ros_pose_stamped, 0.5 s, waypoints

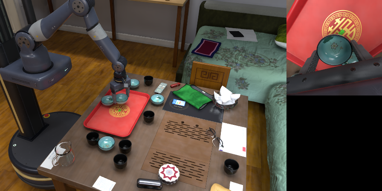R 518 105 70, -1 0 -100, -45 -89 1, 81. Base. Camera 1055 -883 930, -30 74 -60, 92 38 1
pose: {position: {x: 0.5176, y: 0.1045, z: 0.0697}, orientation: {x: 0.973, y: -0.232, z: -0.004, w: 0.002}}
gripper: {position: 0.0810}
base: {forward: 0.0000, left: 0.0000, turn_left: 0.000}

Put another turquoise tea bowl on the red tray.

pose: {position: {x: 0.5182, y: 0.1045, z: 0.0358}, orientation: {x: 0.973, y: -0.233, z: -0.003, w: 0.003}}
gripper: {position: 0.0751}
base: {forward: 0.0000, left: -0.0002, turn_left: 0.000}
